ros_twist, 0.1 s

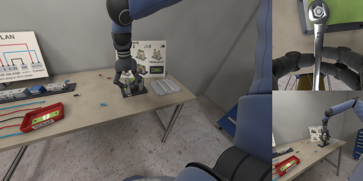R 554 -83 106, 0 -5 -100, -11 -99 5, 7, tips 0 -15 158, 15 14 160, -15 14 160. Base. Head -14 40. Camera 137 -25 433, 74 -18 -64, -24 -97 0

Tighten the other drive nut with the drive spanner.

twist: {linear: {x: 0.024, y: 0.079, z: -0.001}, angular: {x: -0.04, y: 0.01, z: -1.04}}
gripper: {position: 0.000}
thumb: {thumb_x: 0.000, thumb_y: 0.000, thumb_z: 0.000}
index: {index_x: 0.000, index_y: 0.000, index_z: 0.000}
middle: {middle_x: 0.000, middle_y: 0.000, middle_z: 0.000}
cmd_vel: {linear: {x: 0.000, y: 0.000}, angular: {z: 0.00}}
head: {pan: 0.00, tilt: 0.00}
